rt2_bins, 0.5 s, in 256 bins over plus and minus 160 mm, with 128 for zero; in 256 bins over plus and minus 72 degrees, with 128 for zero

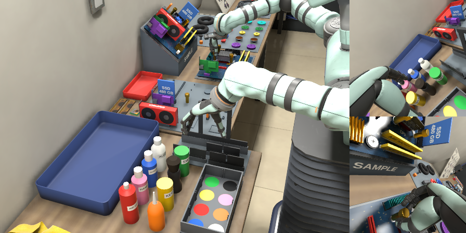R 605 -384 66, 0 0 -100, 49 -87 0, 23, tips 12 21 104, 20 56 105, 5 58 105. L 424 407 234, -6 0 -100, -100 0 6, 81, tips 13 10 103, 18 -89 104, 3 -90 105. Base. Camera 216 1151 841, 30 -76 -58, -94 -34 -4

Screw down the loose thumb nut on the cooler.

0 126 129 128 129 128 232 181 128 128 128 128 129 129 128 128 128 128 128 128 128 128 128 0 128 128 128 128 128 128 128 128 128 128 128 128
